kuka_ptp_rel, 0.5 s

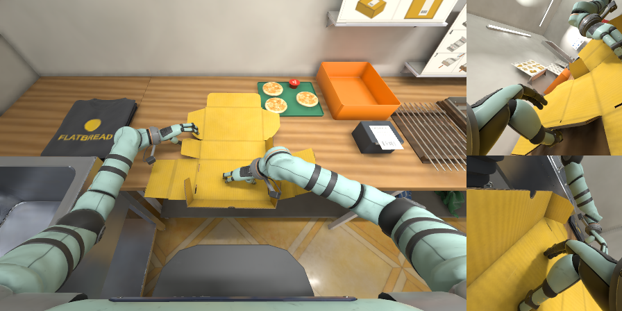R joints 35 34 -55 103 68 -60 -14, 393 -23 832, 21 2 -98, 7 100 4, 81, tips 13 -12 103, 18 86 105, 4 90 105. L joints 29 24 -7 66 120 -70 -64, 551 159 883, 29 -56 -78, -34 70 -63, 52, tips 12 -6 104, 17 -71 105, 4 -71 105. Torso joints 308. Base. Head 0 52. Camera 96 1 1426, 57 0 -82, 0 -100 0

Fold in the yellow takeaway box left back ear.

R: GRIP(72.4)
R: SET_thumb({thumb_x -1.0, thumb_y -2.7, thumb_z -0.2})
L: PTP_REL {A1 9.74, A2 0.70, A3 -12.63, A4 1.53, A5 -5.02, A6 -7.87, A7 13.23}
L: GRIP(49.2)
L: SET_thumb({thumb_x 1.3, thumb_y -1.9, thumb_z 0.4})
